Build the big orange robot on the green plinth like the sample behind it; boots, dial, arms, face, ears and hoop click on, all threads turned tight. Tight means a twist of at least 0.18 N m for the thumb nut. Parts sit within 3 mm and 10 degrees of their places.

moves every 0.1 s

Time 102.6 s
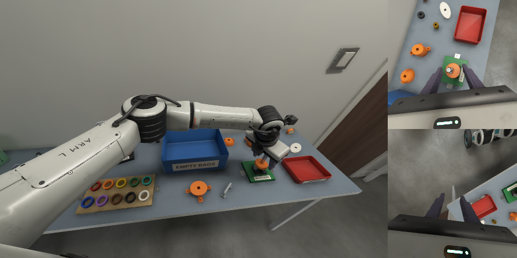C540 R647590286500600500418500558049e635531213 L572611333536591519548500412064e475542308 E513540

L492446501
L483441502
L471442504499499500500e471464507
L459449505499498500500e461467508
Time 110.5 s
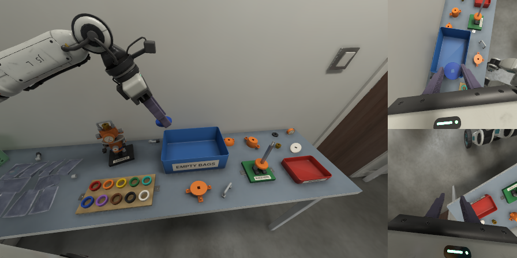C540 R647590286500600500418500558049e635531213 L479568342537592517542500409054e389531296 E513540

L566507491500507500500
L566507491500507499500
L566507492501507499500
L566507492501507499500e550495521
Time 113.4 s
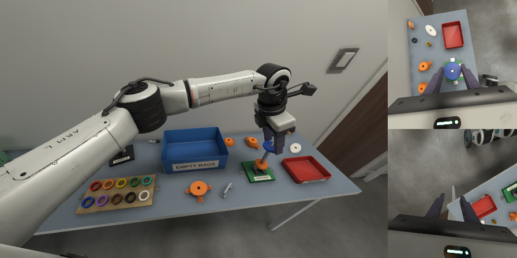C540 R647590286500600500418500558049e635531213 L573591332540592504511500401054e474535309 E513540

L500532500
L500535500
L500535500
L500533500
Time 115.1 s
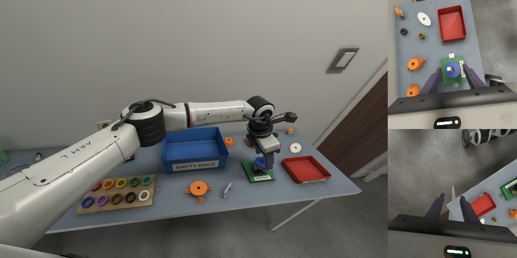C540 R645588289499600499422500562049e635529215 L571609332539592504511500401067e473546309 E513540

R473500532497520503500 L466473499499500503500
R465507542496527504500 L453478500499500505500
R462510547496530505500 L447485500499500506500
R461512547497530506500 L445490499499500506500
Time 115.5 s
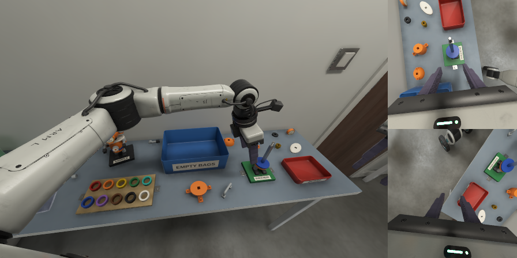C540 R630591307491599494453501588049e631524233 L551600332533594504512500401067e458539315 E513540

R461513548498530506500e482496545 L444492498499500506500
R460513549499531506516 L444493498499500506500
R461512549500531507500 L443494499499501506500
R462512550501531507500 L443496499498500507500
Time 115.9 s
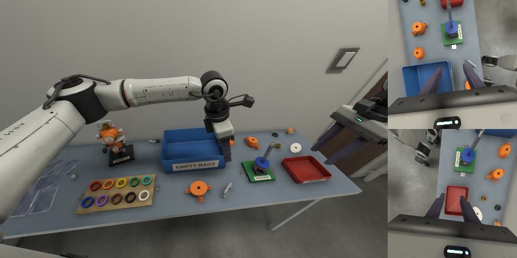C540 R613596328480598499497501600049e623524252 L527597331525597504511501401067e438536316 E513540

R462513550501531507500 L444496498498500507500e462492496
R461513551502531506500 L444495499499500507500e460490493
R462512551503531506500 L443495499499500507500
R463513552504531506500 L443495499499500506500
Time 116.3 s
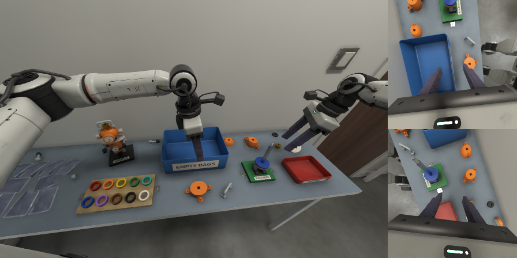C540 R596602350473596511542501591065e613529266 L502595331516599503512501401067e420532313 E513540

R464514552505531506500 L444495498498500506500
R466517550505530505500 L444495499498500507500
R469519548505528504500 L444495499499500507500
R475521539505523503500 L445495499499500506500
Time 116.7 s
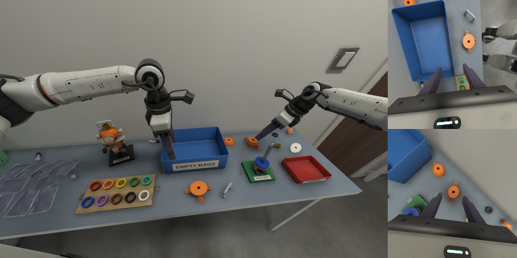C540 R580610370474593528576501565065e601534276 L478592330508600501512500401067e404532306 E513540

R484521526504515502500 L445495499499500506500
R493516514503508501500 L450495499499501506500e472496480
R499508505 L460495499499500505500
R501501501 L474497499
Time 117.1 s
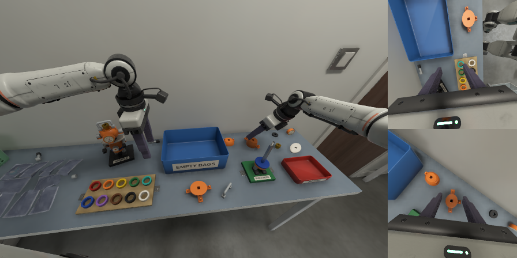C540 R577616376476591533582501557065e596539280 L458590330501600500512500401067e391531298 E513540

L489499500500500502500
hold
hold
hold
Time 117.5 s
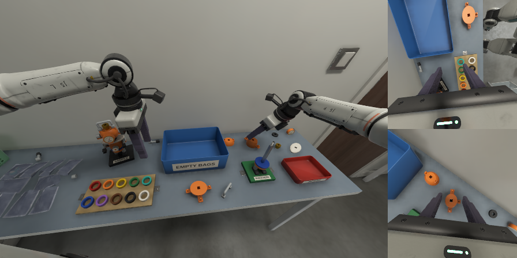C540 R577616376476591534582500557065e596539279 L457590330500600500511500401067e390531297 E513540

R500506500
R501514499
R500519499
R500518499500500499500
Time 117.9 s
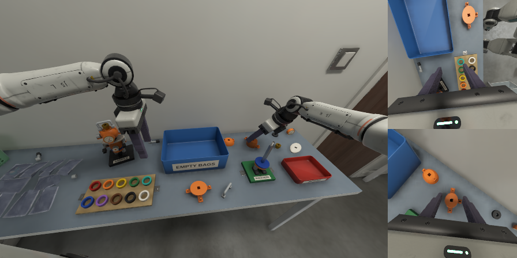C540 R578622375476591533582500557065e596541280 L457590330500600500511500401067e390531297 E513540

R500516500
R500512500
R500506500
hold
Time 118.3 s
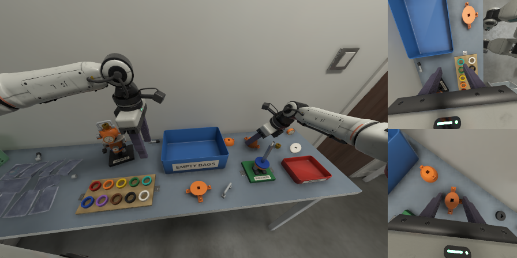C540 R578626375477591534582500557065e595544280 L457590330500600500511500401067e390531297 E513540

hold
R500500500500500500468
hold
hold
hold
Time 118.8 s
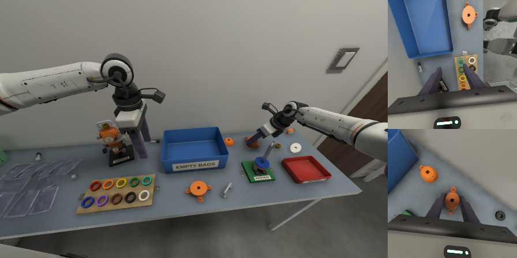C540 R578626375477591534582500557047e595544280 L457590330500600500511500401067e390531297 E513540

hold
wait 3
R501490499500503500500e505488497
R501480497500507500500e510477495 Le500500500
R502474493500516500500
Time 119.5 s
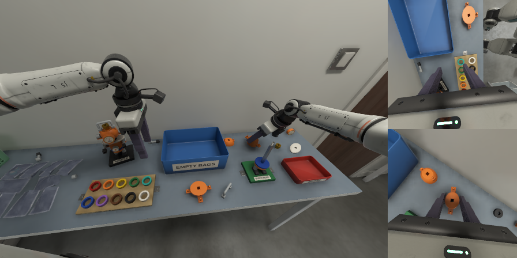C540 R578622375479591535585500553047e597540279 L457591330500600500511500401067e390531297 E513540

R503474488500524500500
R504473485500529500500e514463486
R504473483499531501500e511471486
R504474483499532501500e507478489
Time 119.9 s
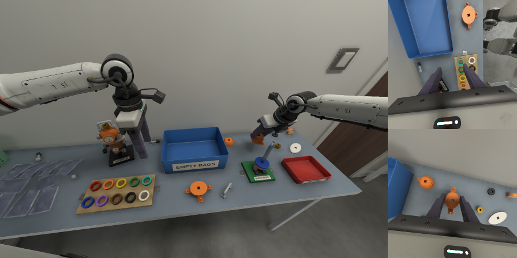C540 R580610369495591540599499515047e603524273 L457591330500600500511500401067e390531297 E513540

R504474483500533501500e502478492
R504474482500533500500e499480494
R504474481499533500500e494481497
R504474482499533500500
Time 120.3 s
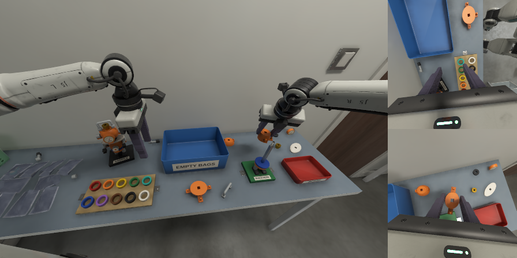C540 R581599361514591538594500467047e603515270 L457590330500600500511500401067e390531297 E513540

R504474482500533500500
R503475480500532500500 L500500500
R504475480500532500500
R503475480500533501500
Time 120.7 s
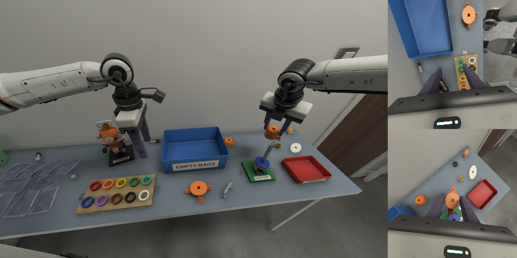C540 R583587353530591528568500426047e597507270 L457590330500600500511500401067e390531297 E513540

R503475480500533500500
R502475480499531500500
R502477481499529500500
R501482485500523500500
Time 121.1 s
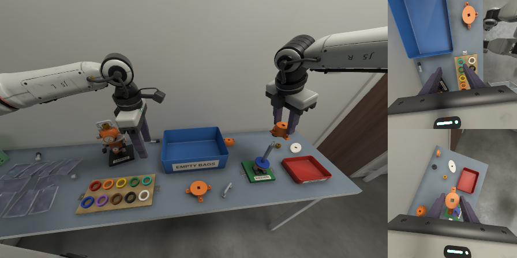C540 R584577344539591510527500404047e591502271 L457590330500600500511500401067e390531297 E513540

R501487490500516500500
R501493494500508500500
R500498498500503500500
hold
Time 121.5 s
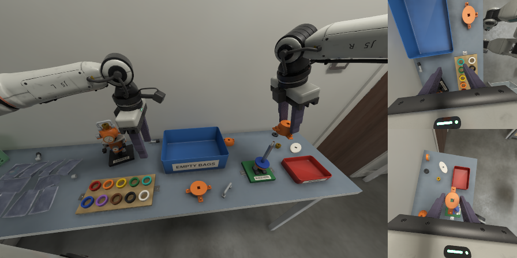C540 R584573341540591504511500401047e590500271 L457590330500600500511500401067e390531297 E513540

hold
R490501492e498493497
R480502484500499500500
R477502482
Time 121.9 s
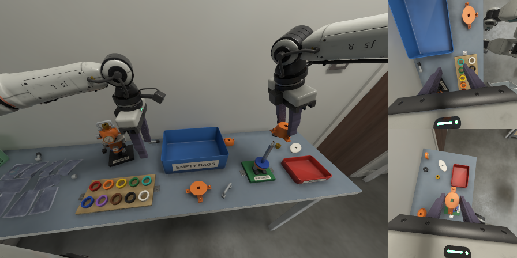C540 R580574338541591505512500401047e589498270 L457590330500600500511500401067e390531297 E513540

R481502485
R487503490
R492504493500499500500
R495507497
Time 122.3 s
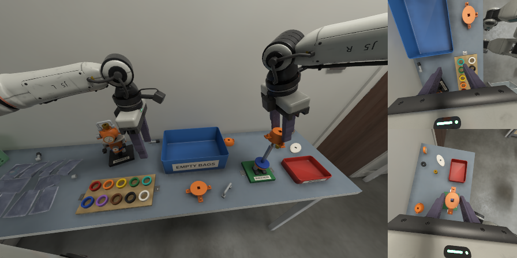C540 R574576333541591505513500401047e588497269 L457591330500600500511500401067e390531297 E513540

R498510499500500501500
R500513500
R501514500
R500514500
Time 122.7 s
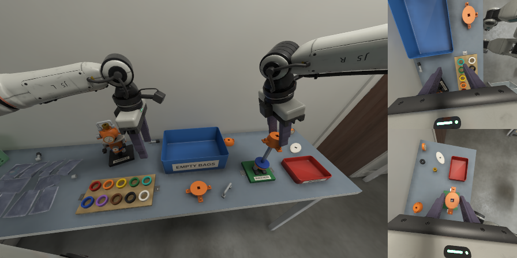C540 R574581332540592505513500401047e589499270 L457590330500600500511500401067e390531297 E513540

R500517500
R500524500
R500530500e505519509
R500533500e506522510
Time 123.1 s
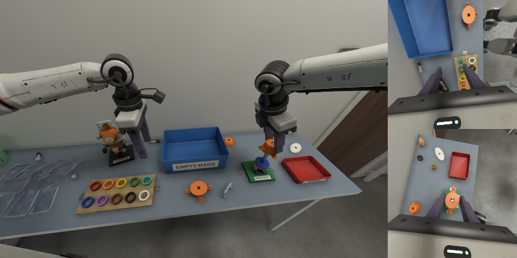C540 R574591333540592505513500401047e590504273 L457590330500600500511500401067e390531297 E513540

R501533500
R501531500
R500527500
R500520500
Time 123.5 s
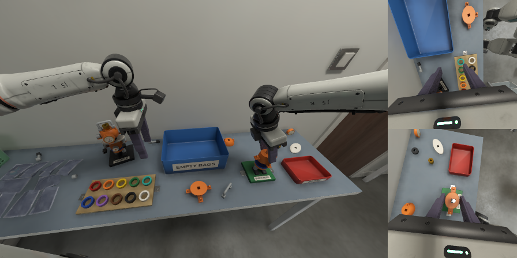C540 R574604332540592505513500401047e591511277 L457591330500600500511500401067e390531297 E513540

R500513500e502510503
R500506500e503508501
hold
hold
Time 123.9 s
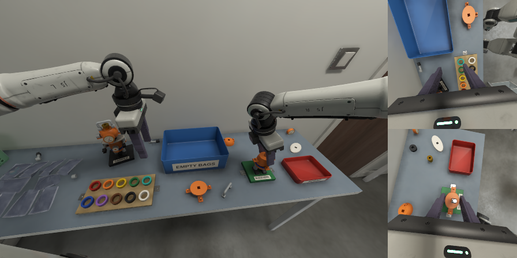C540 R574607333540592505513500401047e591514277 L457590330500600500511500401067e390531297 E513540

hold
R501501500500500500511
hold
hold
hold
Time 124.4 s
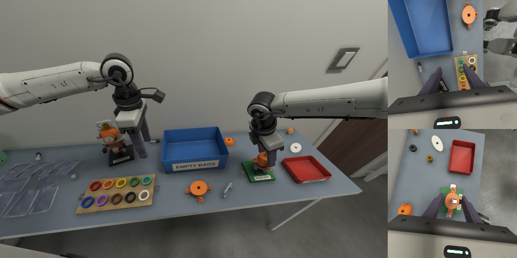C540 R574608332540592505513500401058e591514277 L457590330500600500511500401067e390531297 E513540

R499498500 L500498500
R499487500 L499487500
R501474499 L495474501500498499500
R505462496500500501500 L479468503500490498500
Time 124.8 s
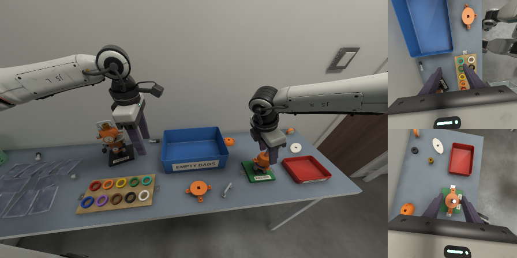C540 R574602332540592505513500401058e592511276 L456585330500600500512500401067e390529296 E513540

R510457492500500502500 L461470505501482497500
R519460486499500504500 L447483506501477496500
R528469479499500506500 L440496508501474495500
R535481474499500507500 L438506509502472496500
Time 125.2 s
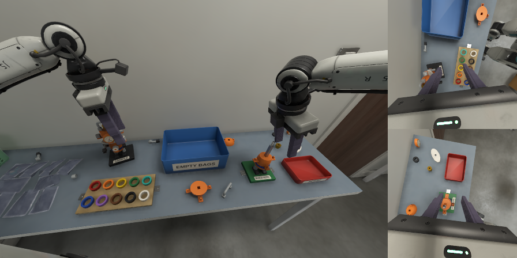C540 R582585326534594505513501401058e602504265 L435577333507600503544500410067e377531283 E513540

R538490472499500507500 L438511509503472497500
R539498471498501508500e537506460 L438514509503472497500
R539503471498501508500 L438515509504472497460
R538506471498500508500e535523459 L437516509505472497460
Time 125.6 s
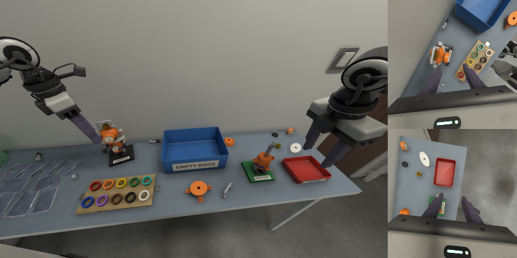C540 R599584314523597503512501401058e619507247 L408582336510599511577500436067e368537265 E513540

R539508470498500508500e531528459 L437515510505473498460
R540509470498500508500 L437514510505473499500
R539509471499500507500 L437515510505472499469
R538508471499500507500 L436515510505472499500
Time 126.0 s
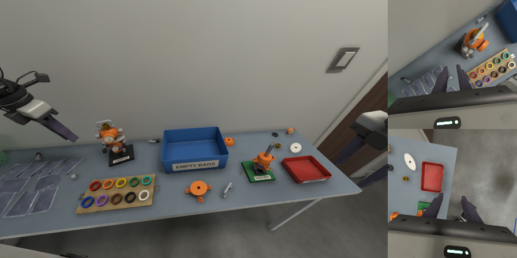C540 R616587301510599502513501401058e631518228 L380589340506598521596499473022e365540254 E513540

R537508473499500507500 L436515509505473500500
R531507478499501506500e505511483 L436515510506473501500e499504493
R523505483499501504500e504512483 L435515510506472501500e500504498
R512502491499500502500 L435515510506472502500
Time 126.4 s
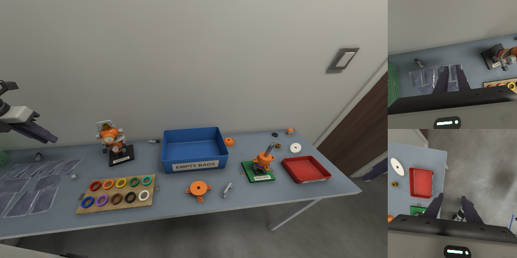C540 R629590291500600501512501401058e635526216 L352596344496596529599499515023e364541251 E513540

L436517509505473502500
R500500500 L437520510505474503500
L439525509505474503500
L446530508504477503500
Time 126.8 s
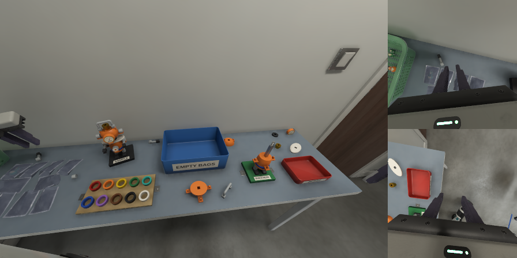C540 R630591290500600500512500401058e635527216 L324605347482593531585499553023e365540257 E513540

L455535507503481503500
L471534506502487503500
L486528504502494502500
L497516503501498502500
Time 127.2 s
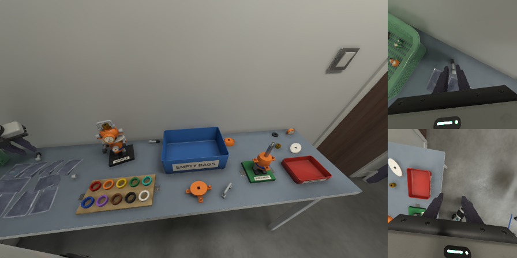C540 R630591290500600500512500401058e635527216 L310619348473592529573500569023e369542267 E513540

L500505501
hold
hold
L501507501500501499500
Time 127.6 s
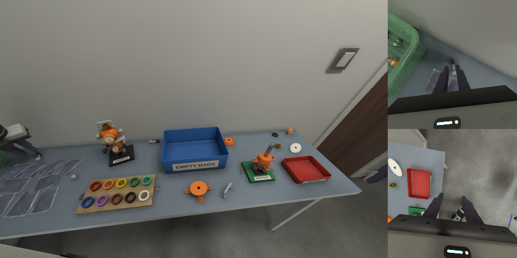C540 R630591290500600500512500401058e635527216 L310620349471591529572500569023e369542267 E513540

L502514501
L502518501
L501518501
L500516501
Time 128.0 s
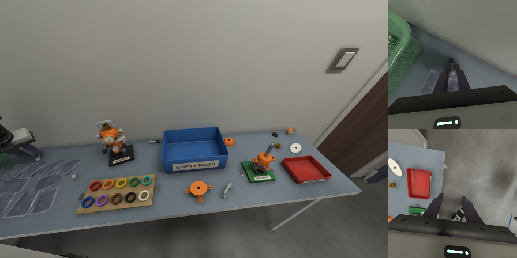C540 R630591290500600500512500401058e635527216 L310627349472591529573500569023e370544270 E513540

L500512500
L500506499
hold
hold
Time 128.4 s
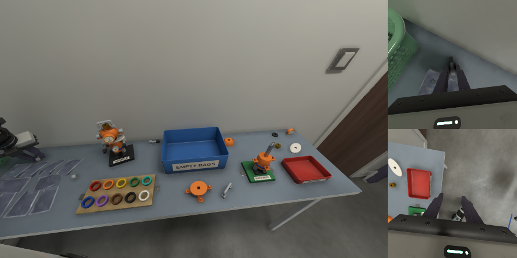C540 R630591290500600500512500401058e635527216 L310630349472591530573500569023e370545271 E513540

L500500500500500500477
hold
hold
hold
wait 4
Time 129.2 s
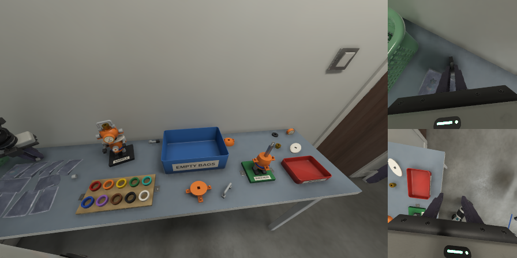C540 R630591290500600500512500401058e635527216 L310630349472591530573500569013e370545271 E513540

L502488499500501500500
L506477497500502500500
L517476489500505500500
L530480481500509500500
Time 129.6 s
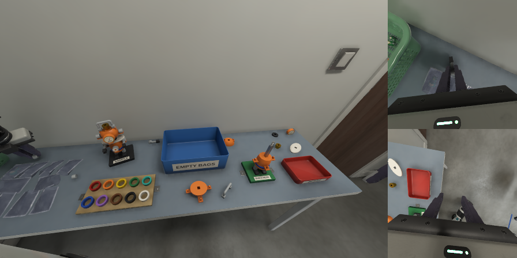C540 R630591290500600500512500401058e635527216 L314623347473591530575500566013e367542263 E513540

L539483475500513499500e488498445
L547487470500515499500e492502443
L553492466500517499500e497502443
L557495464500518499500e500499448
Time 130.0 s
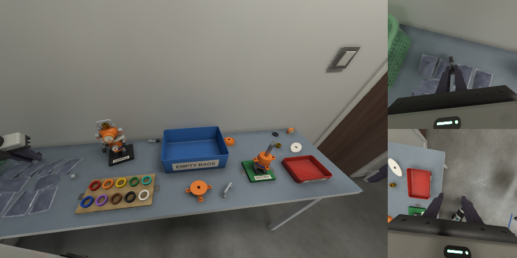C540 R630590290500600500512500401058e635527216 L333616335479591536588501548013e363541238 E513540

L559498464499519498500e504500452
L560499464499519499500e506499456
L562499467499520499500e508498462
L565498472499521499500e508499469
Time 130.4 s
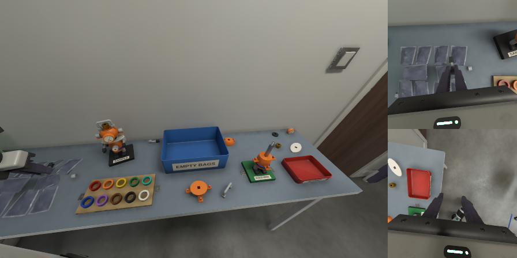C540 R630590290500600500512500401058e635527216 L359615320490591540598501522013e366540219 E513540

L568498481499522498500e505498482
L570499489499524498500e501497496
L570499498499525499500e497499511
L570498509499524499500e492501528
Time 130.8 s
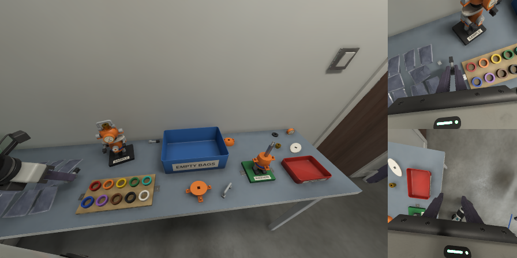C540 R630591290500600500512500401058e635527216 L388614315505591541599500488013e367540216 E513540

L568498518499523499500e490501544
L564498526500523499500e492501557
L561499531500523499500e495500564
L559502534500522499500e502501569
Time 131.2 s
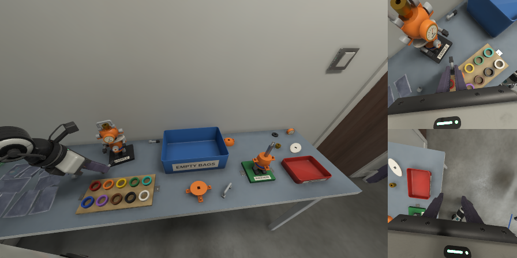C540 R630591290500600500512500401058e635527216 L416613325518592536589500455013e363540239 E513540

L557507534501521500500
L554516532501519500500
L545524526500516500500
L529529517500510499500
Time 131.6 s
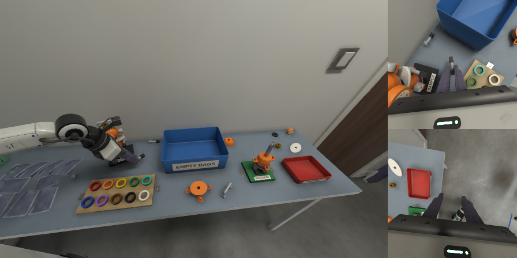C540 R630590290500600500512500401058e635527216 L439620339527592528572500431013e369541268 E513540

L513528508501505499500
L503520502
L500512500
L499507500
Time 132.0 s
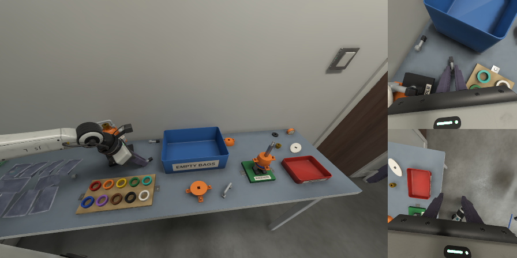C540 R630590290500600500512500401058e635527216 L443629341530591528569500428013e371543273 E513540

L499504500
L499502500
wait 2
L500500500500500500513
hold
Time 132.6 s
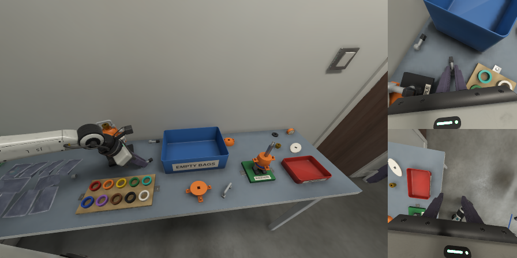C540 R630590290500600500512500401058e635527216 L443630341530591528569500428013e371543273 E513540

hold
hold
hold
hold
L500499500
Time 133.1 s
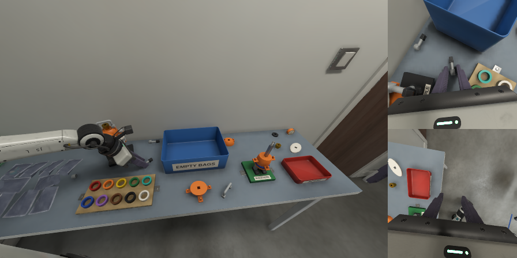C540 R630590290500600500512500401058e635527216 L443630341530591528569500428026e371543273 E513540

L500490500
L500478500500499500500
L500467501499492501500
L501460502498483501500
